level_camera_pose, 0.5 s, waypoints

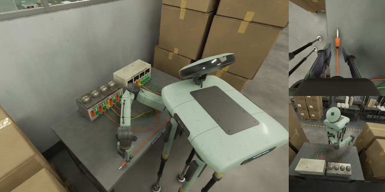R -86 897 435, -3 100 -4, -77 0 64, 34. Base. Camera 952, 2 67 75, 100 -3 0
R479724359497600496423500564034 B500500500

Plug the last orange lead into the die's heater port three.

R478734359497600496423500564001
